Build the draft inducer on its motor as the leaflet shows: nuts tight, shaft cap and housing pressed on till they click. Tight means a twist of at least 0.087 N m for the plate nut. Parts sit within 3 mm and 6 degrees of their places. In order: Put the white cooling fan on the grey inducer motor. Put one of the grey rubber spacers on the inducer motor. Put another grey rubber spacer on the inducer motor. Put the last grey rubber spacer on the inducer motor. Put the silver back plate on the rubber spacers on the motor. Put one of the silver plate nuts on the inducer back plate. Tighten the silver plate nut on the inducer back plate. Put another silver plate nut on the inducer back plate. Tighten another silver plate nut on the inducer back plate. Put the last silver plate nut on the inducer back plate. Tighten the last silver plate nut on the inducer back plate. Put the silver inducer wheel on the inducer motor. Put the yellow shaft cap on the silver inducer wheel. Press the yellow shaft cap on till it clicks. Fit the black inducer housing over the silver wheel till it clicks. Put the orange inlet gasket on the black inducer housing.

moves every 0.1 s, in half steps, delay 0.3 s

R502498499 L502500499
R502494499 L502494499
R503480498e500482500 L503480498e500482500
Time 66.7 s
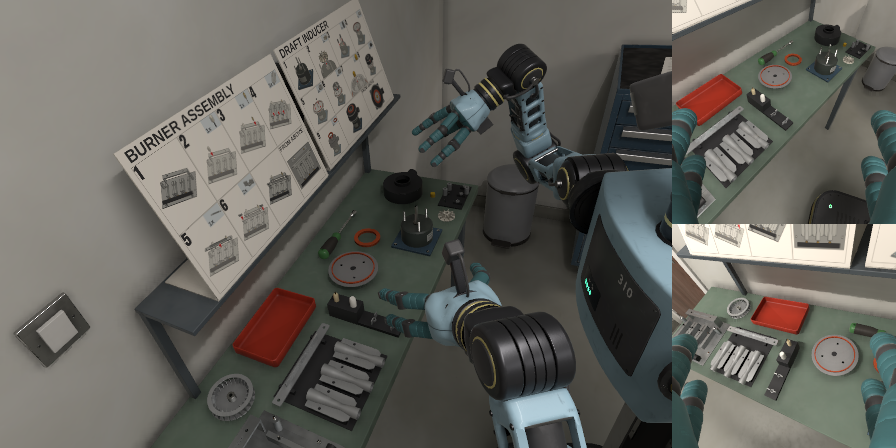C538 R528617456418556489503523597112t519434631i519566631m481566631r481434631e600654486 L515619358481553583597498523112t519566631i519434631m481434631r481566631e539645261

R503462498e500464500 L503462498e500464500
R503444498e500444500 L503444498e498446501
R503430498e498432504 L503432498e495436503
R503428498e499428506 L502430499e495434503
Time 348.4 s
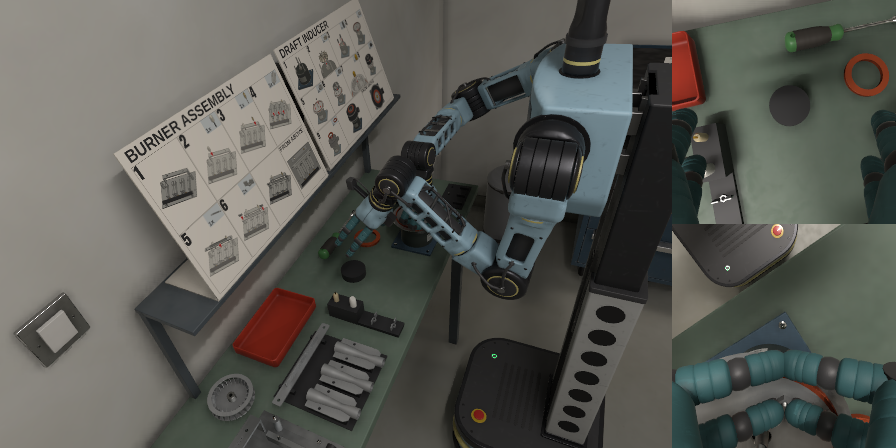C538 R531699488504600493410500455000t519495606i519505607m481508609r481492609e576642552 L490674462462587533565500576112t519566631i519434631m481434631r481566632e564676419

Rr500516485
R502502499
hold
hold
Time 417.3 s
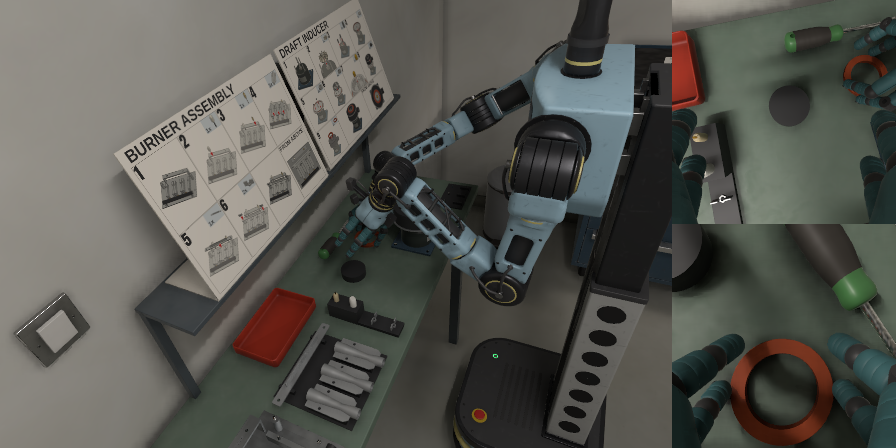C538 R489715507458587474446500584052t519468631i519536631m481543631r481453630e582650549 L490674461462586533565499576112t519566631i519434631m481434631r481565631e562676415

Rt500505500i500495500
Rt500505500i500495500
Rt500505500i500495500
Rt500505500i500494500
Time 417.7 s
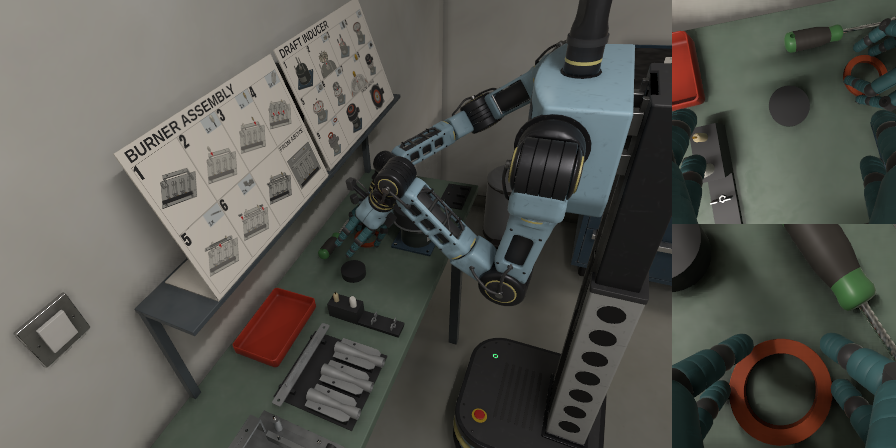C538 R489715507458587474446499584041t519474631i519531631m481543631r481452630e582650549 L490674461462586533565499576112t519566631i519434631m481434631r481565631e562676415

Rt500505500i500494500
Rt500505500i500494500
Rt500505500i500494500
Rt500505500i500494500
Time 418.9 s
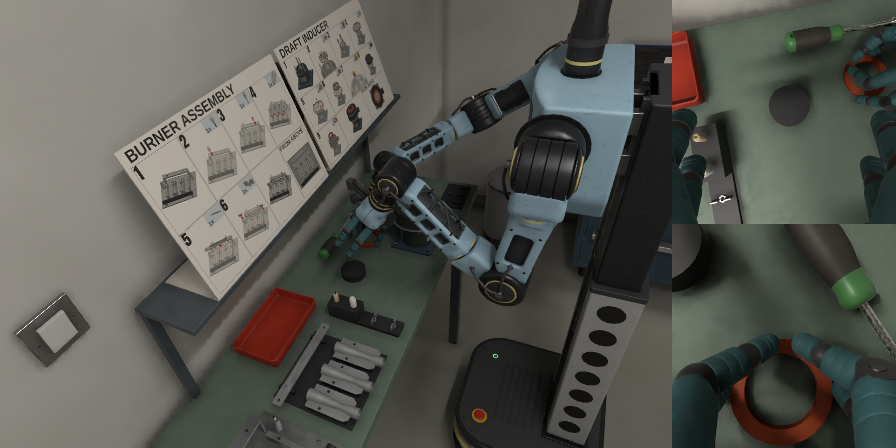C538 R489715507458587474446500584004t519491631i519511631m481543631r481453630e582650549 L490674461462586533565499576112t519566631i519434631m481434631r481565631e562676415

Rt500503498i500494497m500491500r500509501
Rt500507496i500489494m500486499r500515500
Rt500508496i500488494m500484499r500517500
Ri500488494m500485499r500517500
Ri500488494m500485499
hold
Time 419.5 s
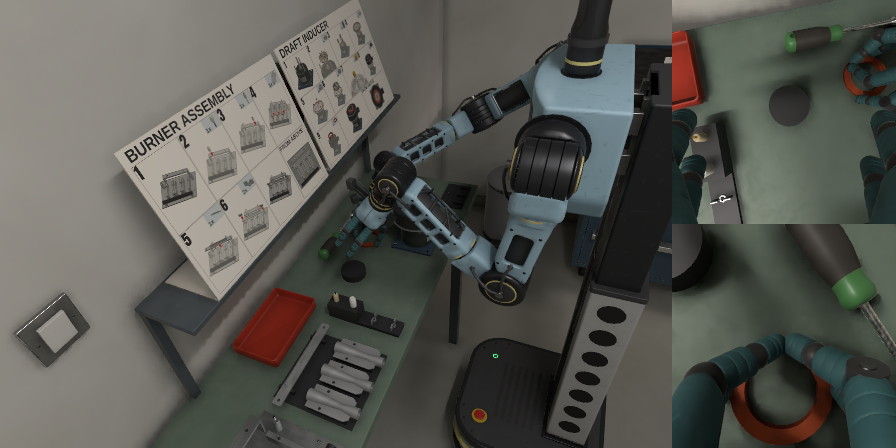C538 R489715506458587474446500584000t519495630i519507631m481541631r481454631e582650549 L490674461462586533565499576112t519566631i519434631m481434631r481565631e562676415

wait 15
R502500499498500501500t500505498i500491496m500489500r500513500
R502488499t500504498i500493497m500491500r500510500
R502468499t500503499i500495498m500493500r500508500
R505438494500502500500t500502499i500496498m500494500r500506500e499478523
R512412489500504500500i500497498m500495500
R522388480500510500500t500502499i500497499m500496500r500505500
R532374473500514500500i500497499r500504500
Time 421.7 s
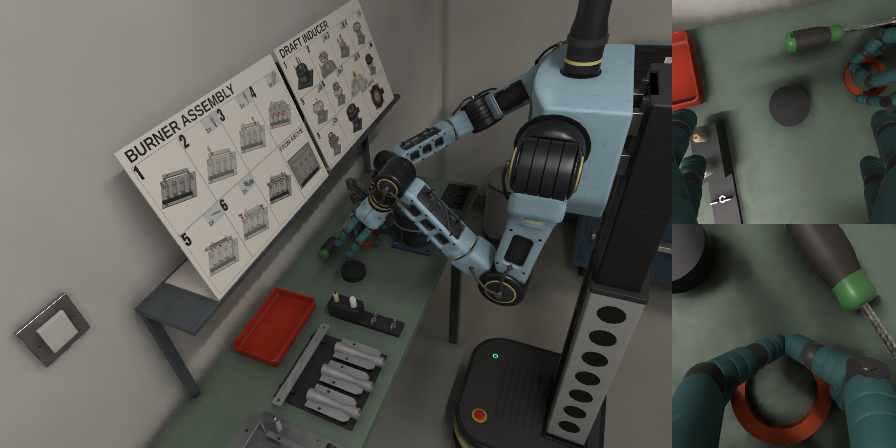C538 R489712506458587473446500584000t519495631i519507631m481541631r481454631e582649550 L490674462462586533565499576112t519566631i519434631m481434631r481565631e562676415

R541364469500520500500t500501500i500498499m500496500
R550364470500526500500e502468528
R567378477500530500500m500497500e508472529
R585400485500534500500i500498499e519480531
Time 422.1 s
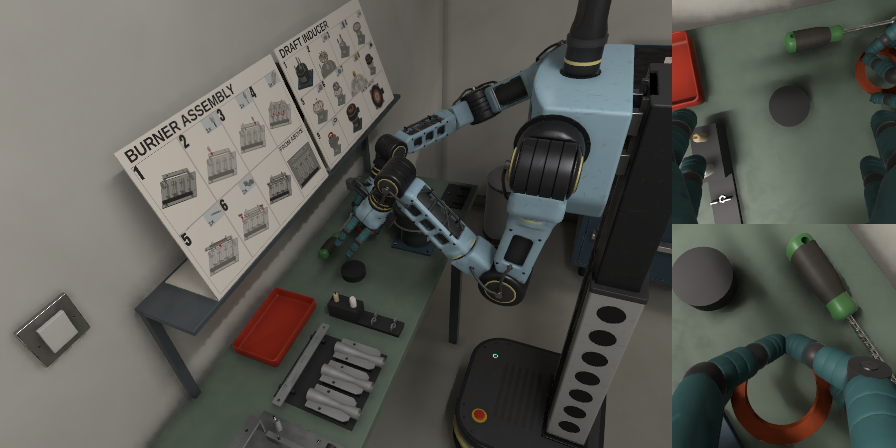C538 R492696503456586476451500587000t519495631i519508631m481542631r481454631e583645556 L490674461462586533565499576112t519566631i519434631m481434631r481565631e562676415

R597430493499534498500e531492530
R604456498499534498500r500503500e537500528
R599478502500530497500
R591492505500526497500
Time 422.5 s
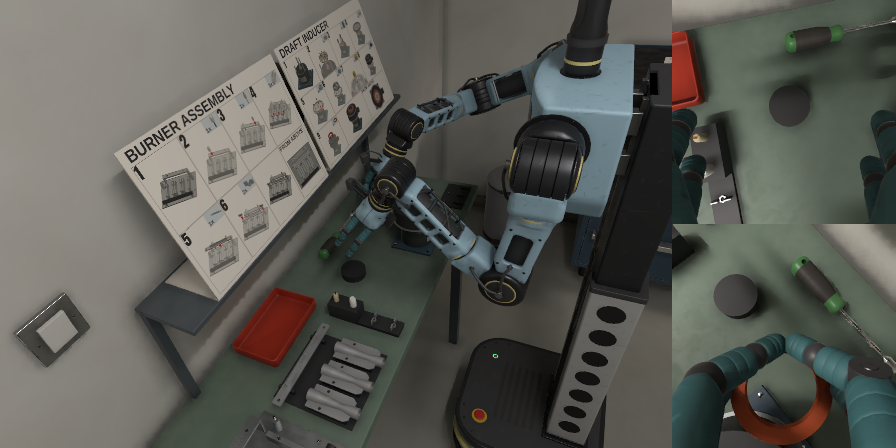C538 R502677500452586483465500594000t519494631i519508631m481542631r481454631e586641561 L490674461462586533565499576112t519566631i519434631m481434631r481565631e562676415

R578502504500522497500
R566508503500518497500
R544512501502514499500
R529514499
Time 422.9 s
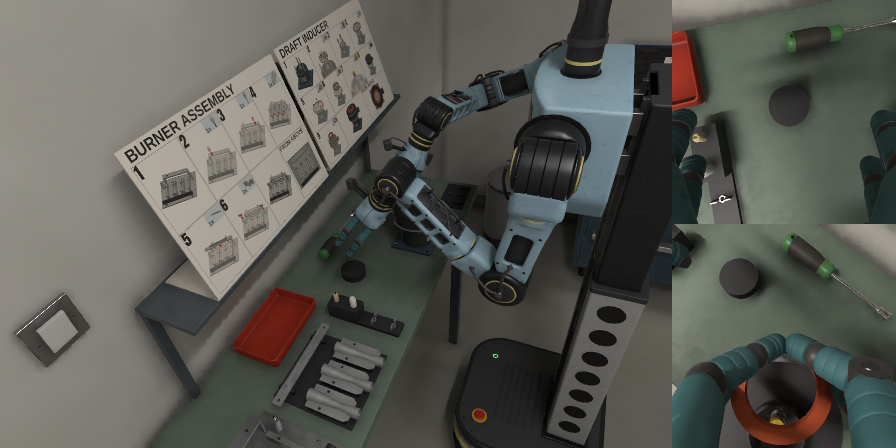C538 R517673501450586490481500598000t519495631i519508631m481542631r481454631e592643564 L490674462462586533565499576112t519566631i519434631m481434631r481565631e562676416

R514512500
R507510500
hold
hold
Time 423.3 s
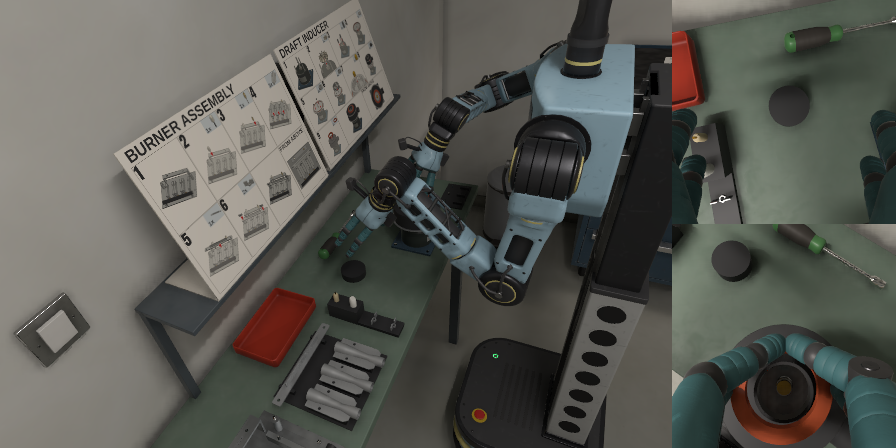C538 R524675501450586494488500599000t519495631i519508631m481542631r481454631e595644565 L490674462462586533565499576112t519566631i519434631m481434631r481565631e562676416

hold
hold
R502506499
R503510500
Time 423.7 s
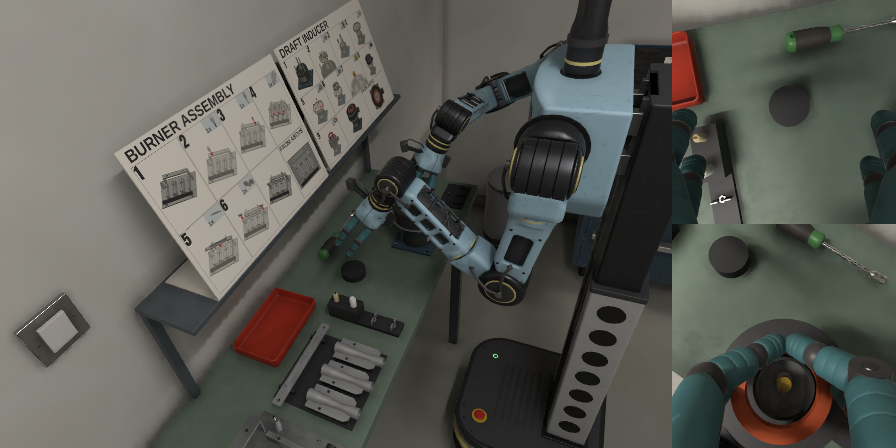C538 R525676501450587495488500599000t519495631i519508631m481542631r481454631e595644565 L490674462462586533565499576112t519566631i519434631m481434631r481565631e562676415

R503514500
R503512500
R503510500
R502508499
R503510498
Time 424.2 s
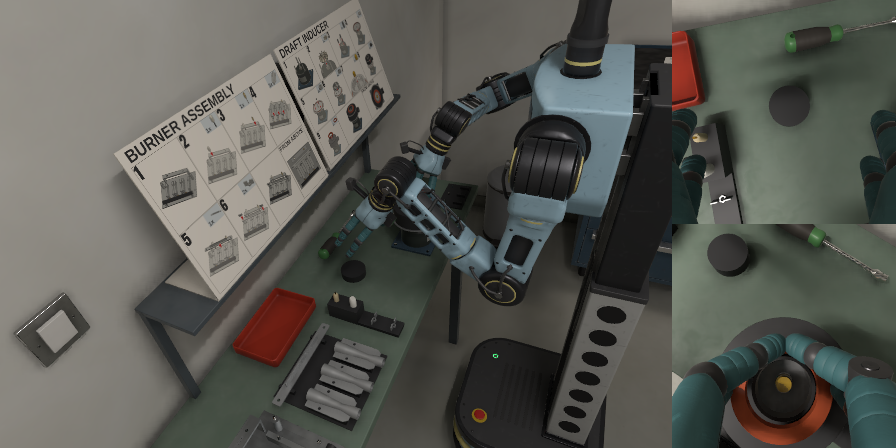C538 R525678502450587495488500599000t519495631i519508631m481542631r481454631e596645565 L490674461462586533565499576112t519566631i519434631m481434631r481565631e562676415

R503512498
R503514498
R502512499
R502510499
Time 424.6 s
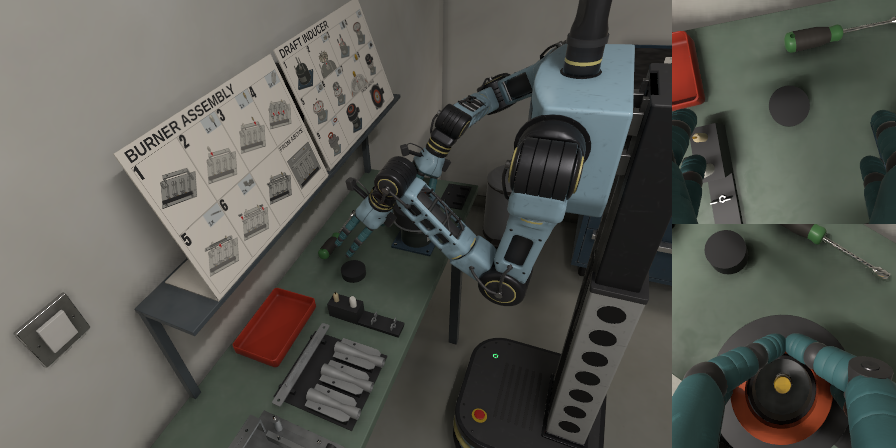C538 R525680502450587495488500599000t519495631i519508631m481542631r481454631e597646565 L490674462462586533565499576112t519566631i519434631m481434631r481565631e562676415

hold
hold
hold
R502500499
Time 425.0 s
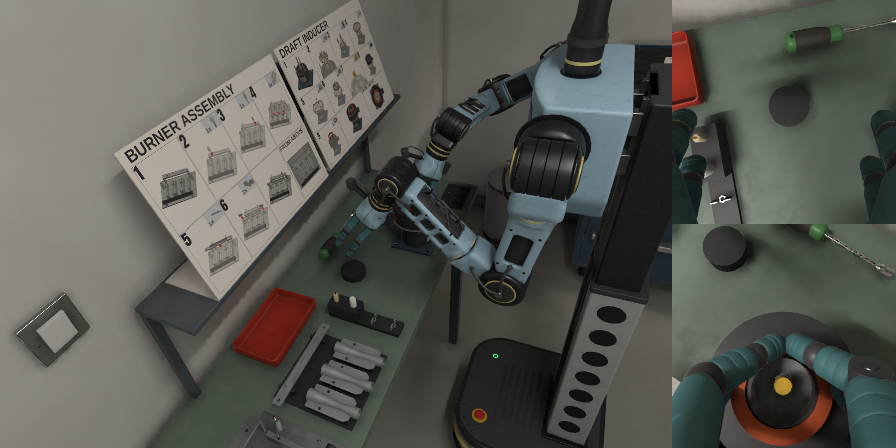C538 R525681502450587495488500599000t519495631i519508631m481542631r481454631e597646565 L490674462462586533565499576112t519566631i519434631m481434631r481565631e562676415

hold
hold
Rt500497501i500502501m500498500r500502501
Rt500479503i500519503m500503500r500499501
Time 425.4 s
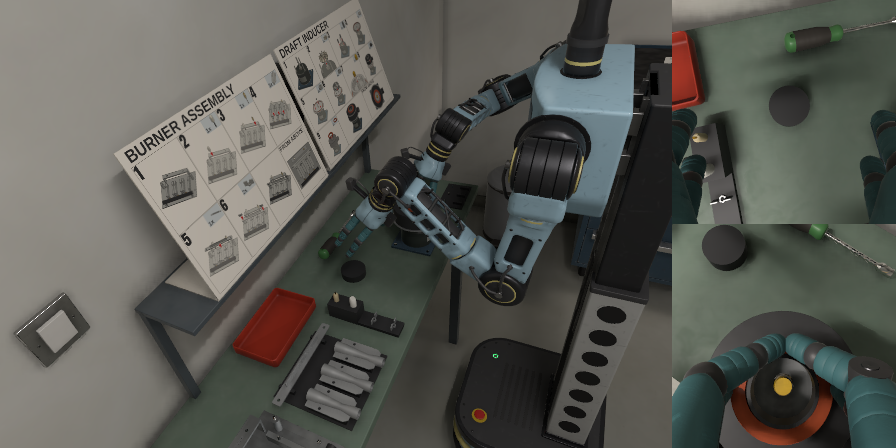C538 R525682502450587495488500599000t519495631i519508631m481542631r481454631e598646565 L490674462462586533565499576112t519566631i519434631m481434631r481565631e562676415

Rt500462502i500536502m500509500r500495500
Rt500460499i500542499m500510500r500493500
Rt500471498
Rt500484497m500505500
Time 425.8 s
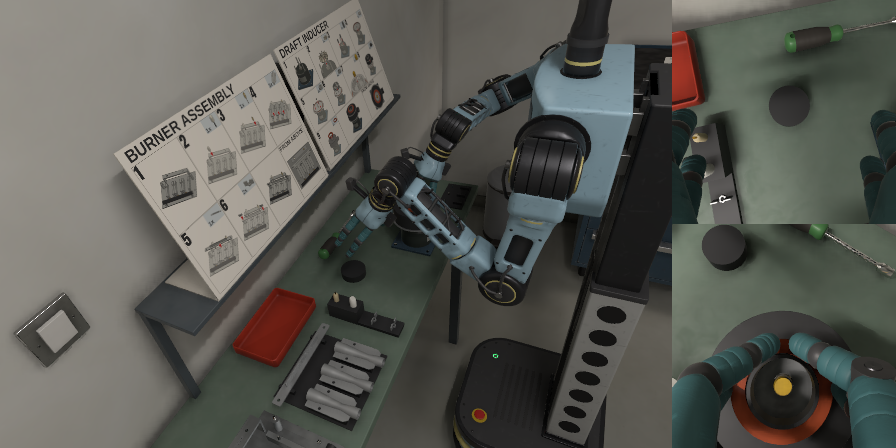C538 R525682502450587495488500599029t519477634i519522633m481545631r481453631e598646565 L490674462462586533565499576112t519566631i519434631m481434631r481565631e562676415

hold
hold
Ri500501500
hold
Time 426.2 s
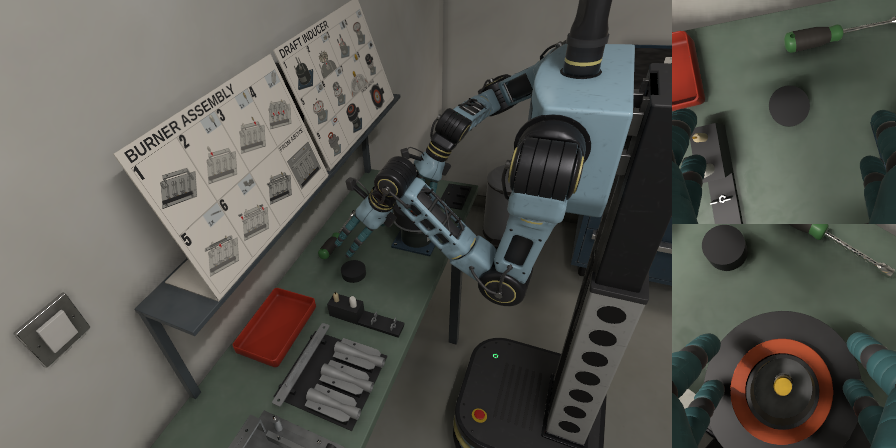C538 R525682502450587495488500599088t519447631i519552631m481553631r481447631e598646565 L490674462462586533565499576112t519566631i519434631m481434631r481565631e562676415

hold
R502480499t500489500i500512500m500512500r500488500
R502460499t500490501i500513500m500513500r500487500
R496436498t500491501e476476504
R490420497t500495500e467472501
R489412498e461466500
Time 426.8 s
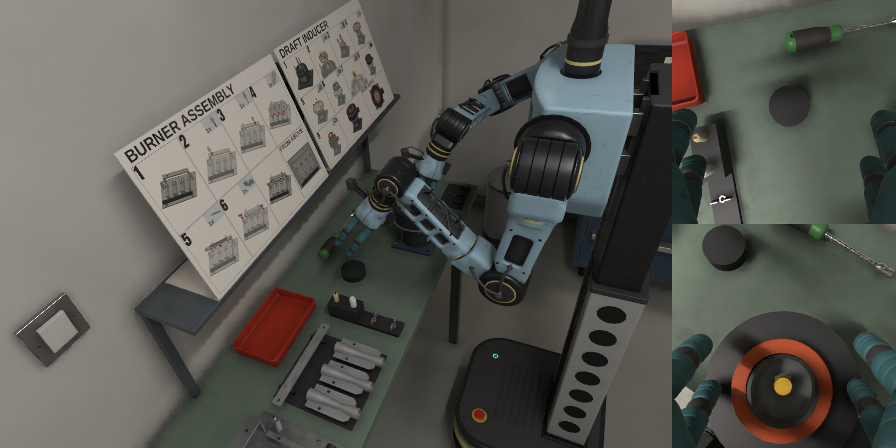C538 R525680502450587494488500599106t518438631i519561631m481561632r481439631e597646565 L490674462462586533565499576112t519566631i519434631m481434631r481565631e562676415

R490410497e461466500
R503420498
R517434500
R526450502
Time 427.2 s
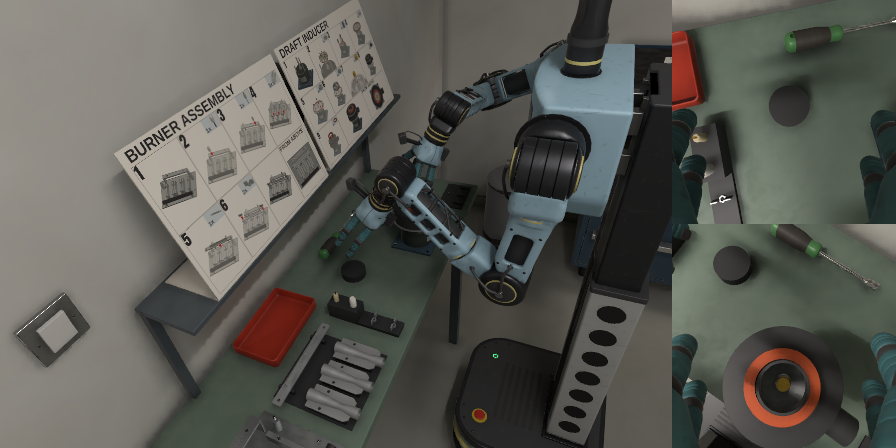C538 R523667501450587494488500599112t518434631i519566631m481566631r481434631e592641565 L490674462462586533565499576112t519566631i519434631m481434631r481565631e562676415

R528466502
R521480502
hold
hold
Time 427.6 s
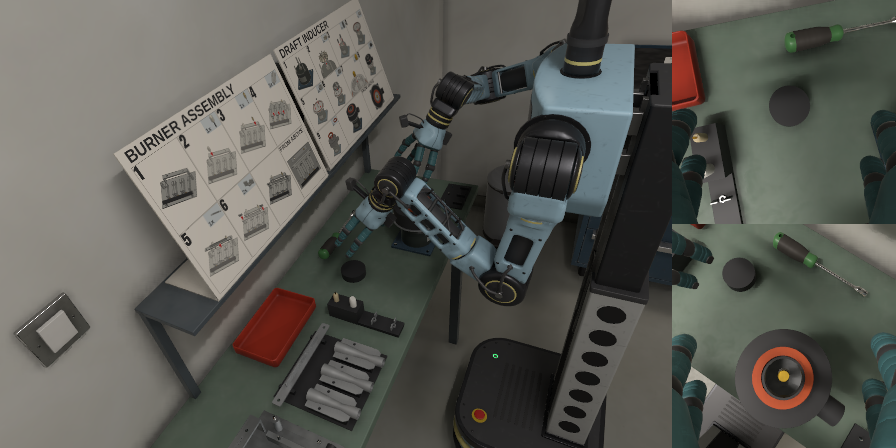C538 R526658502450587494488500599112t518434631i519566631m481566631r481434631e590638566 L490674461462586533565499576112t519566631i519434631m481434631r481565631e562676415

hold
hold
hold
hold
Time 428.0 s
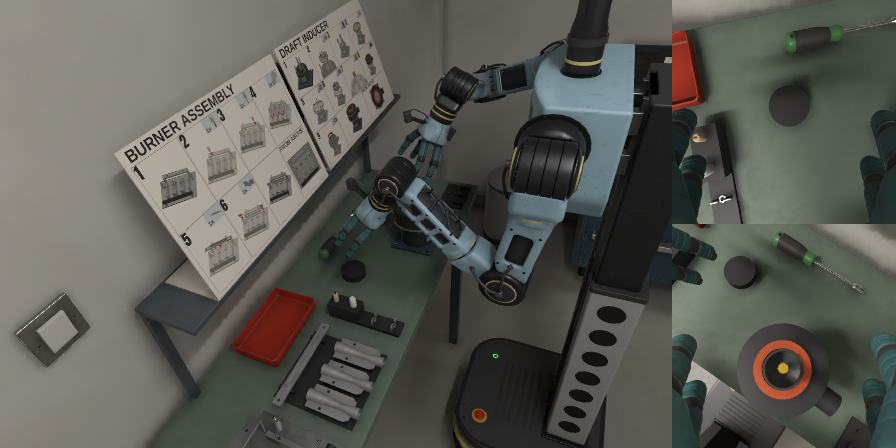C538 R527657502450587494488500599112t518434631i519566631m481566631r481434631e590638566 L490674462462586533565499576112t519566631i519434631m481434631r481565631e562676415

hold
hold
hold
hold
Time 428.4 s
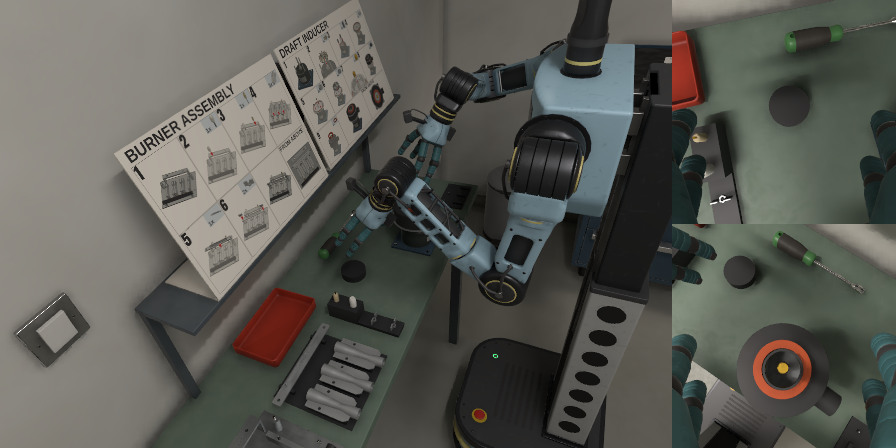C538 R527657502450587495488500599112t518434631i519566631m481566631r481434631e590638566 L490674462462586533565499576112t519566631i519434631m481434631r481565631e562676415

hold
hold
hold
hold
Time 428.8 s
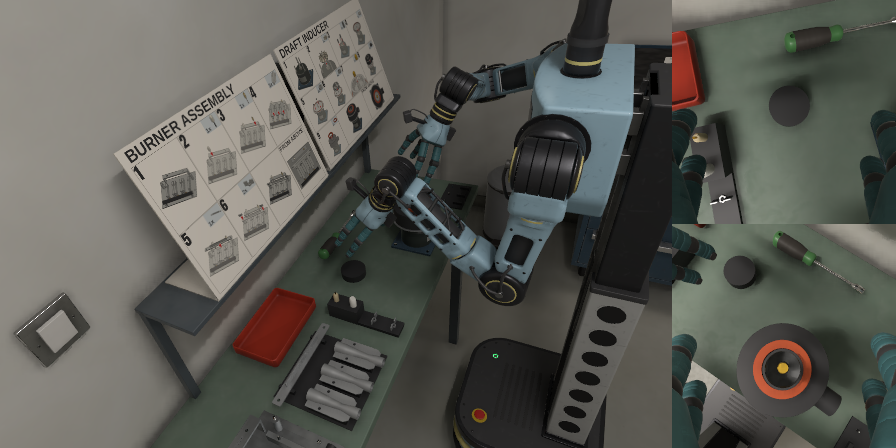C538 R527657502450587495488500599112t518434631i519566631m481566631r481434631e590638566 L490674462462586533565499576112t519566631i519434631m481434631r481565631e562676415

done
